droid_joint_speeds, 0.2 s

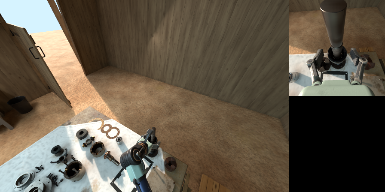R joints 26 19 93 -47 -83 -123, 400 -387 926, 0 -82 -58, -100 0 0, 78. Torso joints 263. Base. Camera 248 -71 1556, 43 -64 -63, -83 -56 0

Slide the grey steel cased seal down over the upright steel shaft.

[-0.27, -0.12, 0.30, -0.11, -0.30, 0.03, 0.19, 0.000, 0.000, 0.000, 0.00]
